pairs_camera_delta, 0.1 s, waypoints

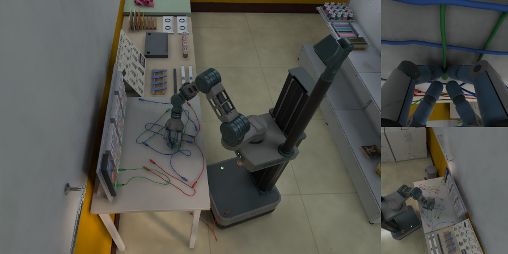R -105 99 1642, -14 95 27, 61 30 -73, 15, tips 0 -18 158, 18 0 158, 0 16 157, -17 0 157. Base. Camera 2189, 4 -61 -79

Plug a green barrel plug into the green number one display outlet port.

position x=+0 y=+1 z=+0 rotation rx=+0.0 ry=+0.2 rz=-0.1 grip=-15 thumb thumb_x=+0 thumb_y=+21 thumb_z=-16 index index_x=-34 index_y=+0 index_z=-26 middle middle_x=+0 middle_y=-31 middle_z=-24 ring ring_x=+30 ring_y=+0 ring_z=-23 | base forward=+0 left=+0 turn_left=+0.0
